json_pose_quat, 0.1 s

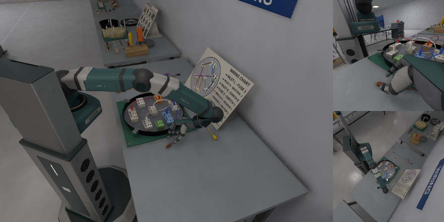R 155 -460 38, -63 32 -71, 46 89 -1, 13, tips 15 27 125, 15 67 126, 6 43 74. Base. Camera -466 -662 766, 72 27 -65, 35 -94 0
{"arm": {"position": [0.155, -0.460, 0.038], "rotation": [0.372, -0.218, -0.898, -0.086], "gripper": 0.013, "thumb": [0.015, 0.027, 0.125], "index": [0.015, 0.067, 0.126], "middle": [0.006, 0.043, 0.074]}, "base": [0.000, 0.000, 0.000]}

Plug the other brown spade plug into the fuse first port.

{"arm": {"position": [0.155, -0.459, 0.034], "rotation": [0.372, -0.216, -0.899, -0.085], "thumb": [0.015, 0.026, 0.125], "middle": [0.006, 0.043, 0.073]}}
